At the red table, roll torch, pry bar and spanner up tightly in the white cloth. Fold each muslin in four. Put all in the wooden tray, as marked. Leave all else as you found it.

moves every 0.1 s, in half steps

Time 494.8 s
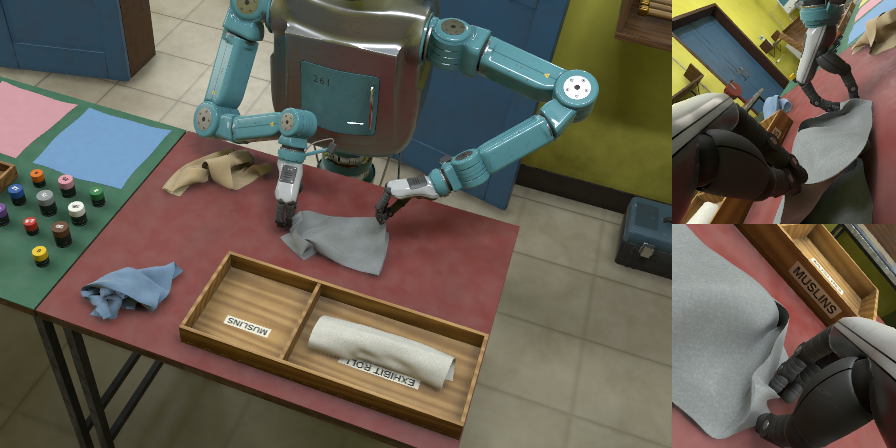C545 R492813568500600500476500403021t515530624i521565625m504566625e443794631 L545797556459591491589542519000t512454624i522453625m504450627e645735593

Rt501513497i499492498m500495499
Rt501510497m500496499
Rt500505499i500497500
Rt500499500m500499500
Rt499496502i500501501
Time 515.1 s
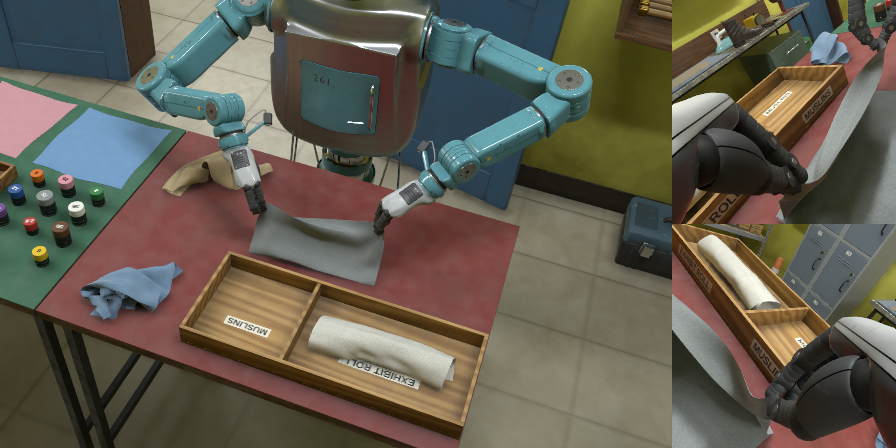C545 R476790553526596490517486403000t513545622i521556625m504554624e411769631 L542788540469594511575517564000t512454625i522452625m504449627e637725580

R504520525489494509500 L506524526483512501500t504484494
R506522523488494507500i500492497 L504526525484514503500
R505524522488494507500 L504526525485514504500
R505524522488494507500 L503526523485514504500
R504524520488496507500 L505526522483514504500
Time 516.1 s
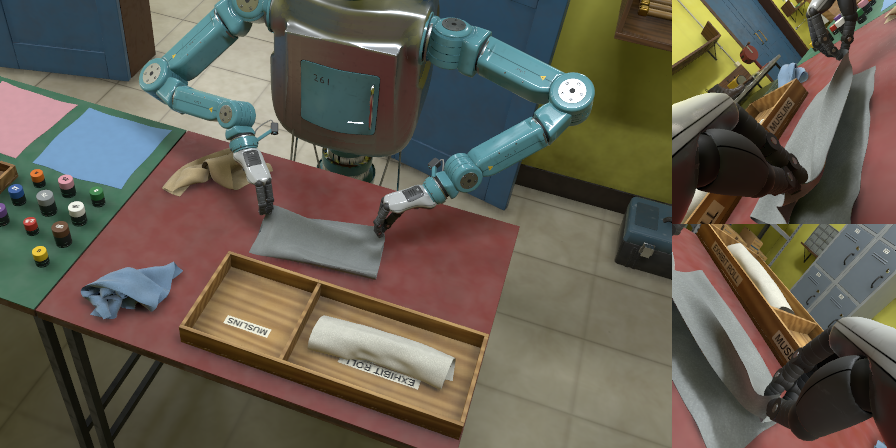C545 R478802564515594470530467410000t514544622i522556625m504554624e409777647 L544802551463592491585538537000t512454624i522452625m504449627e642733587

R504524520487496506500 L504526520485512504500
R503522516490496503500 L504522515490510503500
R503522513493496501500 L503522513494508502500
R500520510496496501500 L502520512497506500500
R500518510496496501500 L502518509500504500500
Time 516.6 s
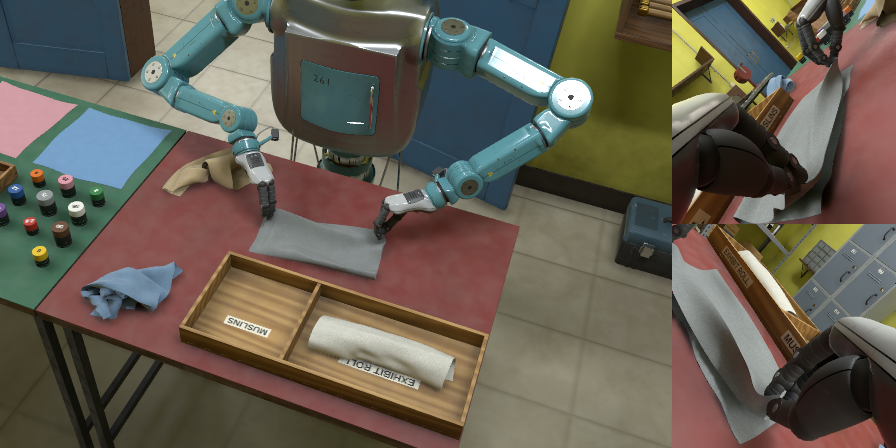C545 R479808567514592463534461414000t514544622i522556625m504554624e409779653 L545808555460591487587542527000t512454624i522452625m504449627e642737589

R499518508496498498500 L502516506500504500500
R501518507496498498500 L502516506500504500500
R499514506 L501514504500504500500
R501510504497498500500 L501512504500504500500
R500508503 L500508503
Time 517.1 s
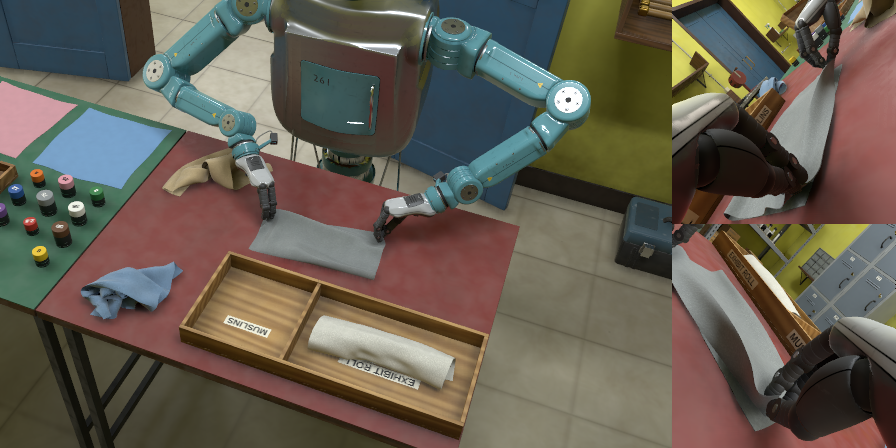C545 R479811569516591461535458416000t514544622i522555625m504554624e409780657 L546811556459591489587542524000t512454625i522452625m504449627e641737587

Rt503508497
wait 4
R500500500t502506498i499493498
R498500501
Rt502503499i499495498m500501500 L503500500t504490496i498506497m500505496
R498500504t502496501i499500499m500504501 Lt503496498i499503499m500504497
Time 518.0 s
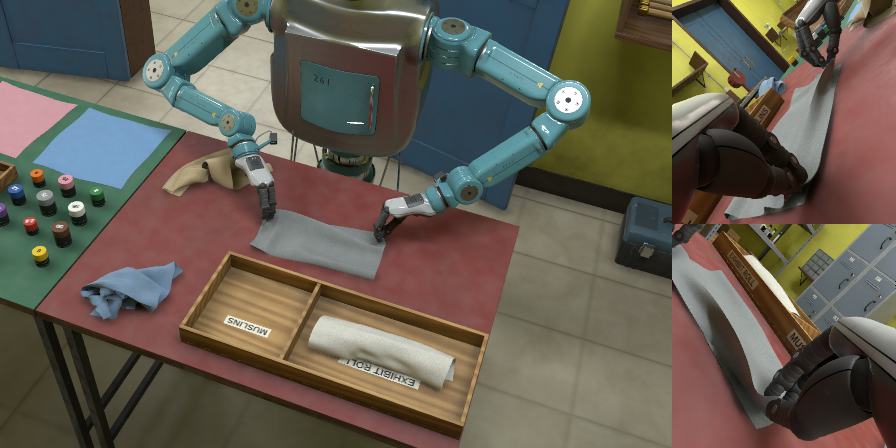C545 R479811569516591461535458416000t514543622i521556625m504554624e409780658 L546811556459591489587542524000t512454624i522452625m504449627e641737587

R498500504t502491502i500504500m500506501 L503500500t503507500i499495500m500495500
R498500504t502491502 Lt503503500i500499500m501501498
R498498504502500499500t500490502i500506501m500505501 L503498500t503508500i499493500m501496498
R499496506t500495501i500503501m500503501 L504498502t504503500i499494500m501500498
R498496507t500495500i500504500m500504500 L505498503t504508500i499488498m500493499
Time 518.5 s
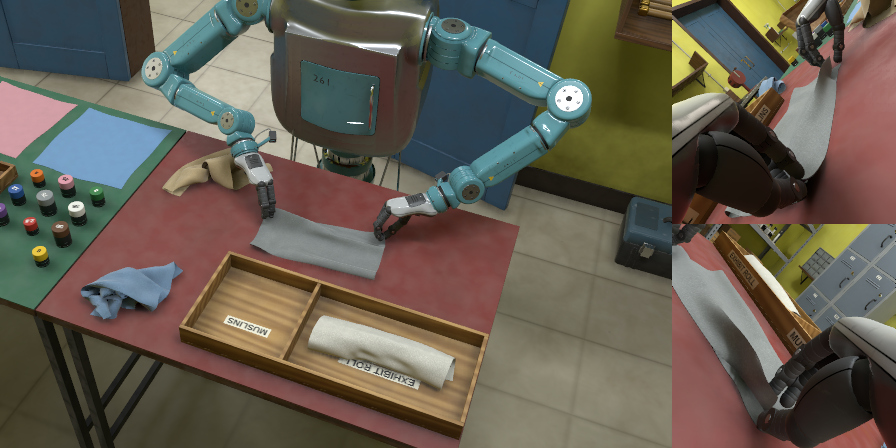C545 R478811571516591461535458416015t515532625i521562626m504562625e408779659 L547811556459591489587542524001t515462624i521446625m505446625e642736587

R496498508t500499500i500501500m500502500 L507498502t502503500i500494499m500497500
R494498512t500497500i500503500m500503500 L511498504t500506500i500493500m500493501
R494496518i500502500 L515498506t499503500i500498501
R492496519t500497500i500503500m500503500 L518496506t499506500i500495501m500493500
R492496519t500499500m500501500 L519496505t499503500i500498501m500497500
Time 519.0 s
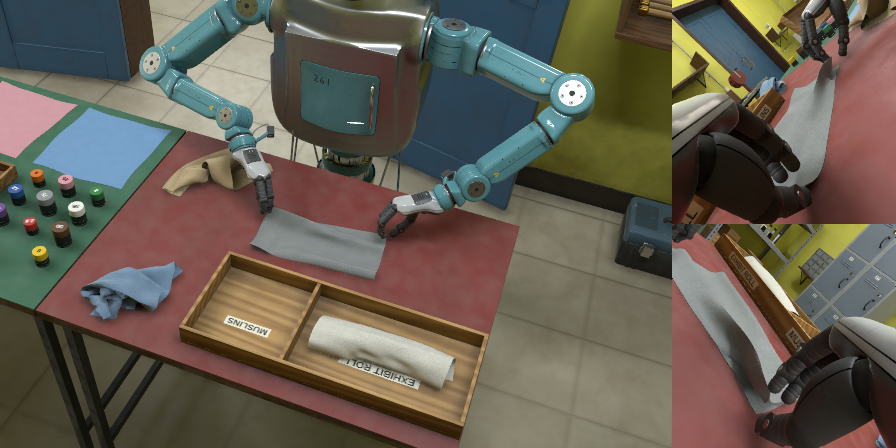C545 R477810575516591461534458416022t515528625i521565626m504565625e406777662 L551810558459591489587542524017t516469624i521437625m504437625e643734589

R491492520t500498500i500502500m500502500 L517494505t499504500i500496500m500496500
R491486518i500502500 L513488503500502500500i500498500e507492512
R490482510501496502500t500497500i500503500m500503500 L506482501502506496500t500507500i500493500m500493500e505486506
R491478505503490500500i500502500 L500480497501508492500e500486500
R491476502503488500500 L498478494501510492500e496486495
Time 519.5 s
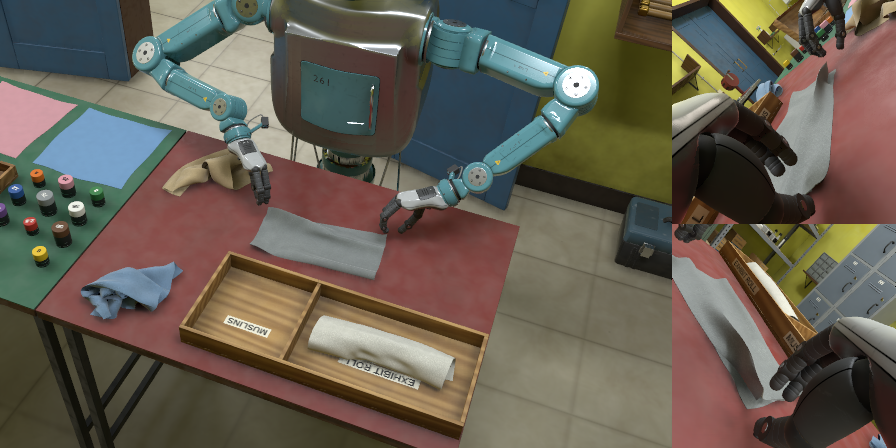C545 R474805578517591463538459417028t515526625i521568626m504568625e402772664 L553806558462592490590539520031t515476624i521430626m504430625e645731591

R494474502504488502500t500498500i500502500m500502500 L496476495502512490500i500499500e497490497
R491464502505484503500t500498500 L494466492503514487500t500506500i500495500m500495500e497482493
R488452502505482503500 L493458488502516483500t500502500i500498500m500498500e490472485
R486448501505480503500t500497500i500502500m500502500 L492454486503518482500t500507500i500493500m500494500e486466480
R487450503505480503500t500498500 L491456489503518482500t500502500i500499500m500499500e481472477
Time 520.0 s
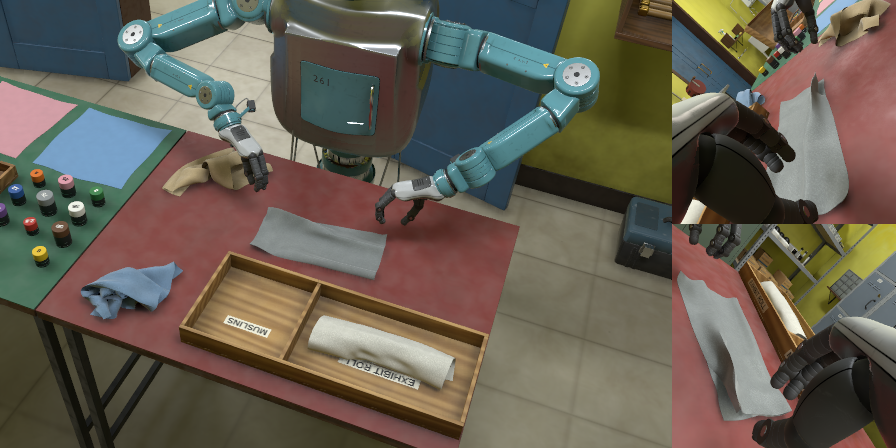C545 R471794579519593470552464423033t515523625i521571626m504571625e395759660 L551796555473596497596527507042t515482624i521424626m504425625e643725588

R488456502504482502500t500498500i500502500m500502500 L492460491502516486500t500507500i500494500m500493500e486478483
R493464501504486499500 L495468494501512489500t500507500i500493500m500493500e491484489
R496480501 L497482497
L499494498
hold
hold
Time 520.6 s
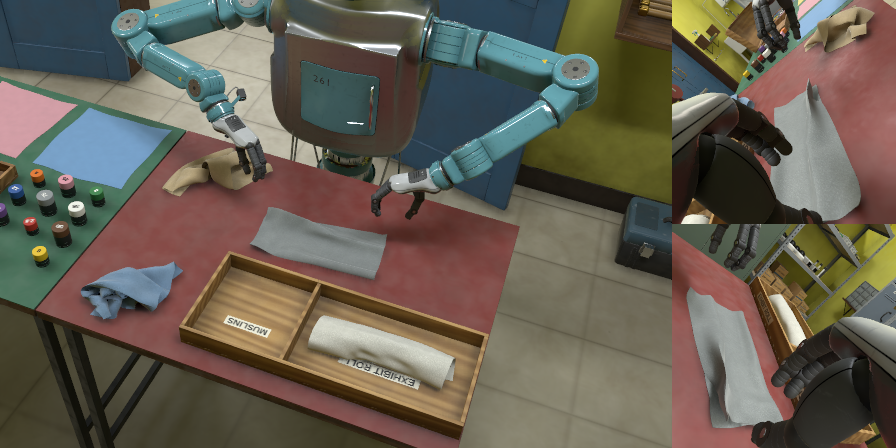C545 R470788579522594474558466426036t515522625i521572626m504572625e393752659 L551791554480598499598520501057t515489624i521417626m504417625e640721586

L482506499502502499500
L463510499499506496500e468496464
R499500498 L448512496499510493500e454500450
L441514494498512491500e449502446
L434514494498512491500e434500440
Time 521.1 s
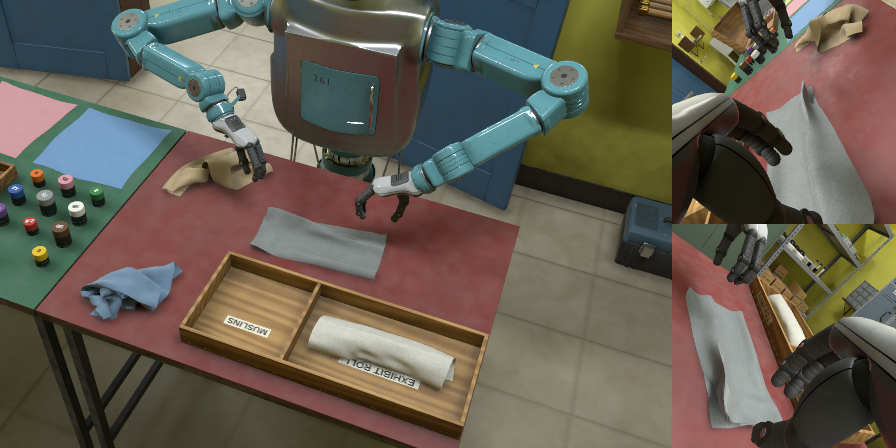C545 R470788579522594474558466426036t515522625i521572626m504572625e393751659 L541793554484599500599516494057t515489624i521417626m504417625e632721576

L429516495498512491500
L428516497498512491500
L428514497498512491500
L429516495498514491500
L431516494498514491500
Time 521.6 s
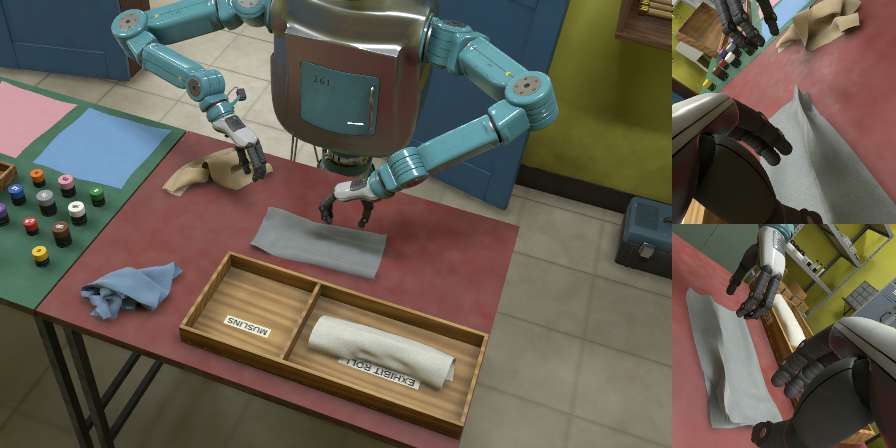C545 R470788579522594474558466426036t515522625i521572626m504572625e393752659 L522798552493600501598507483057t515489624i521417626m504417625e610719562

L435518496498512491500
L442518498498512491500
L458522498
L475526497500504497500
L489528499
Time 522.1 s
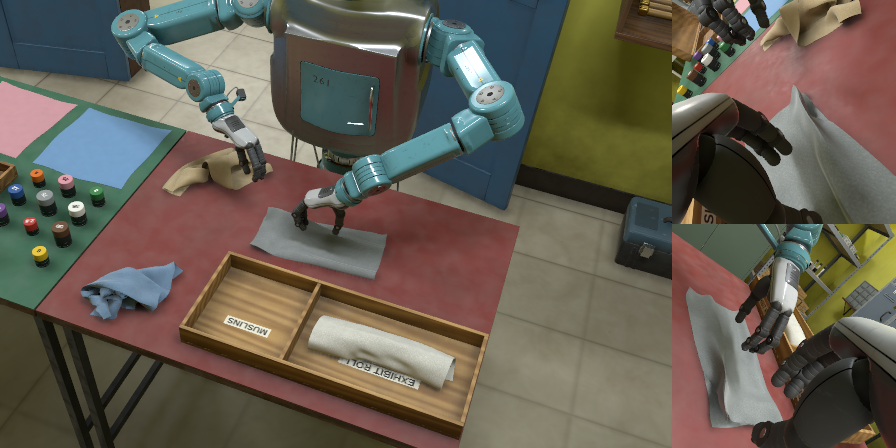C545 R470788579522594474558466426036t515522625i521572626m504572625e393752659 L510803551500600501597500474057t515489624i521417626m504417625e594722556

L494528499
L500530500
L500528500
L500524500
L500520500
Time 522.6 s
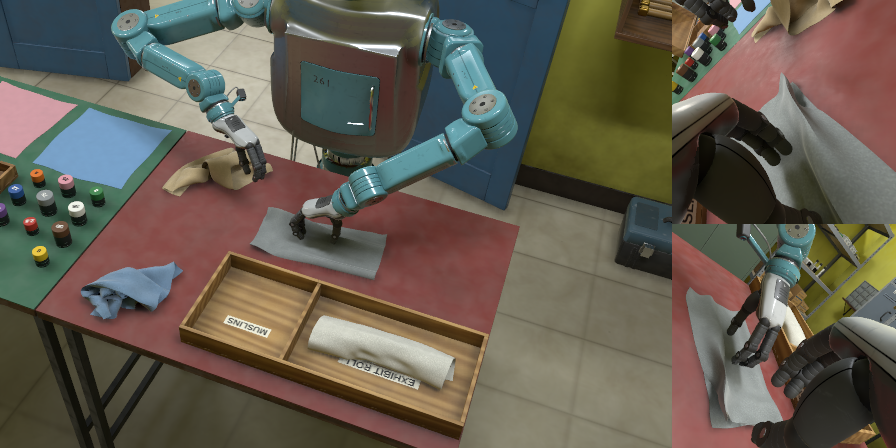C545 R470788579522594474558466426036t515522625i521572626m504572625e393752659 L509810551500600501597500474057t515489624i521417626m504417625e591726556

hold
hold
hold
L500502500
L500504500
L500506500
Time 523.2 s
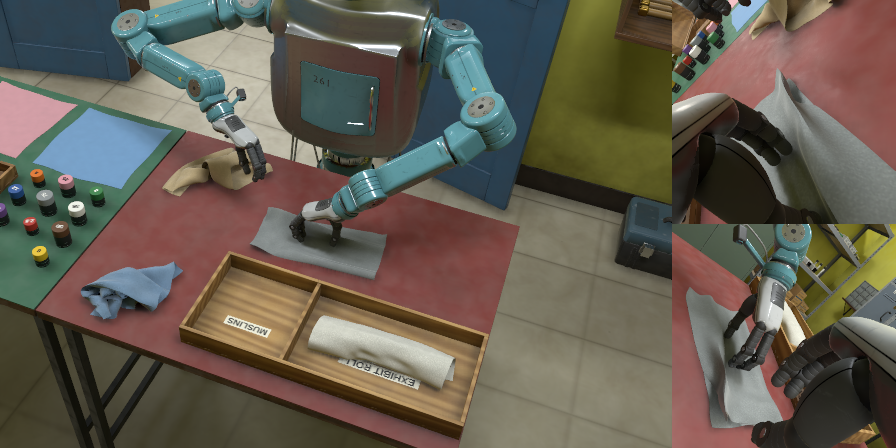C545 R470788579522594474558466426036t515522625i521572626m504572625e393752659 L509812552500600501597500474057t515489624i521417626m504417625e591727556

L500506500
L500506500
L502508499
Lt500498500i500502500m500501500
hold
Lt500496500m500503500
Lt500495500m500501500
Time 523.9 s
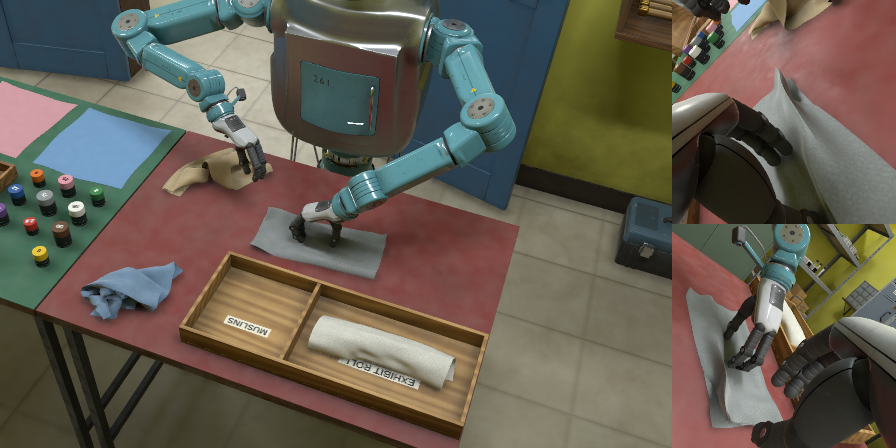C545 R470788579522594474558466426036t515522625i521572626m504572625e393752659 L509813551499600500597501474056t515489624i521418626m504418625e591728556

Lt501488499i500506499m500503499
Lt501481497i500511498m500505499
L501506502t501481497i500512498m500506499
Lt501486498i500510499m500507500
Lt500495500
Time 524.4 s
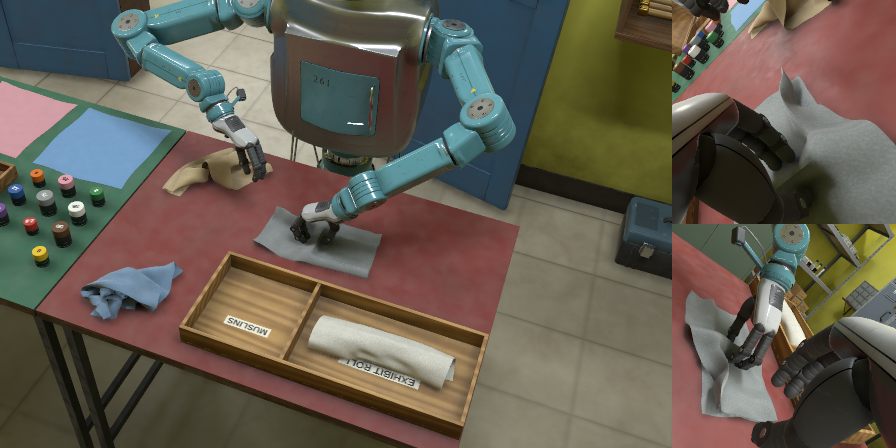C545 R470788579522594474558466426036t515522625i521572626m504572625e393752659 L509813552499600500597501474026t516469622i521429624m504425624e591728556

L502506499t500501501i500502501m500504501
Lt500503502
Lt500504501m500502501
hold
Lt499505501i500498501m500500501
Lt499508502i500496501m500498501
Lt499509502i500494501m500497501
